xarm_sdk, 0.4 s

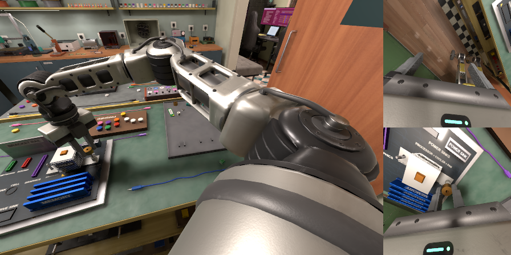R 536 -124 93, 0 0 -100, 15 -99 0, 23. L 380 384 317, 0 0 -100, 0 -100 0, 110. Base. Head -55 40. Camera 89 -70 436, 44 -63 -64, -82 -57 0
right.set_servo_cartesian([535.8, -123.9, 92.9, -180.0, -0.2, 8.5])
right.set_gripper_position(178)
left.set_servo_cartesian([380.4, 384.3, 317.2, 180.0, 0.0, 0.1])
left.set_gripper_position(850)
base.move(0.0, 0.0, 0.0)
head.move(-54.9, 39.9)

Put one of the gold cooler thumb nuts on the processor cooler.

right.set_servo_cartesian([536.4, -124.3, 87.5, -180.2, 0.1, 8.3])
right.set_gripper_position(1)
left.set_servo_cartesian([380.5, 384.5, 317.0, 180.0, 0.0, 0.1])
base.move(0.1, 0.0, 0.0)
